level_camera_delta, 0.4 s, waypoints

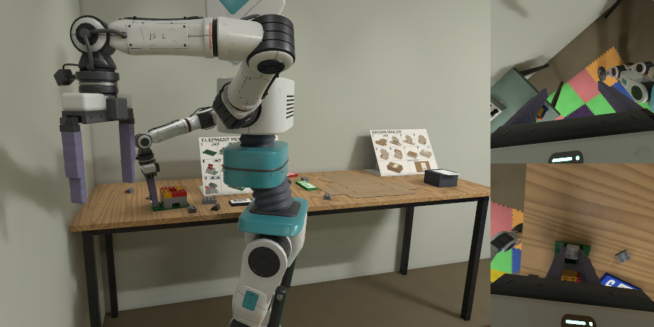R -384 444 1386, 13 99 5, -40 0 91, 31. L -255 165 605, 0 100 0, 27 0 96, 128. Base. Camera 1257, 0 20 98, 100 -1 0

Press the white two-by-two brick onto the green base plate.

R500512500500500500469 L500500500 B500500500
